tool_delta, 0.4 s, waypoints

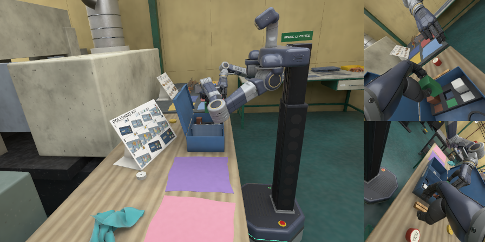R 294 411 1572, -9 100 2, -18 0 -98, 37, tips 15 20 124, 24 73 125, 6 73 125, -10 40 66, -21 39 59. L 149 415 1416, -3 97 25, -11 24 -96, 26, tips 15 -25 124, 24 -66 125, 7 -66 125, -11 -43 56, -22 -42 51. Base. Camera 603, -3 35 94, 100 8 0

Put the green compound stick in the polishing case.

R500500500500500500501t501500500i500500500m500500500r500500500l499500499 L505498552500500500486t500483496i499507498m499507497r500501500l501501500 B500500500
